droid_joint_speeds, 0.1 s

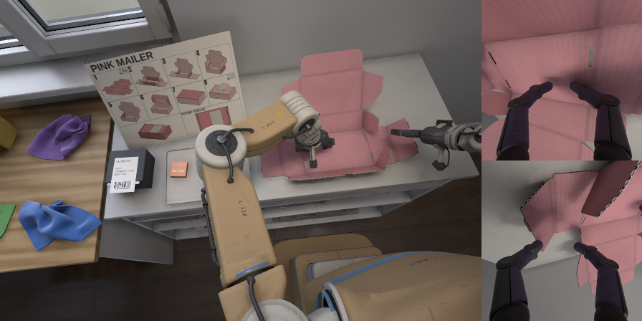R joints 63 41 -67 120 -72 -46 65, 452 -176 839, 58 24 -78, 0 96 30, 51, tips 0 -39 147, 0 28 146. L joints 87 17 -102 82 -54 -2 61, 458 68 784, 14 -34 -93, 8 94 -33, 27, tips 0 21 144, 0 -23 146. Torso joints 439. Base. Camera 108 282 1559, 40 4 -91, -9 -99 -8

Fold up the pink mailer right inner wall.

[0.11, 0.08, 0.05, 0.12, -0.18, 0.12, 0.18, 0.61, 0.000, 0.000, 0.000, 0.000, 0.035, 0.002, 0.00, 0.00, 0.00, 0.01, 0.00, -0.01, 0.01, 0.63, 0.000, 0.000, 0.000, 0.000, 0.000, 0.000, 0.000, 0.000, 0.000, 0.00]
